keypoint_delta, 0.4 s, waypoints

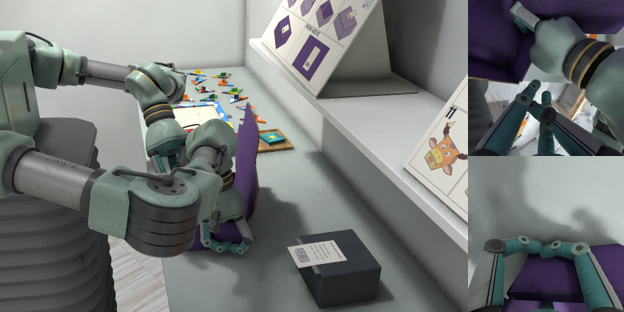R -7 623 829, 13 99 -4, -79 13 60, 10, tips 0 -16 130, -1 -2 129, -17 12 132. L -92 493 830, 33 73 -60, 85 -51 -15, 29, tips 0 -33 130, 13 -12 156, -15 -8 155. Base. Camera 1386, 0 44 90, 100 -1 0

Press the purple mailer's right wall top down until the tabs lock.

R500500500497501503504500497t500499501i500505502m501497499 L500500500504498499496502501i500500500m500499500 B500500500
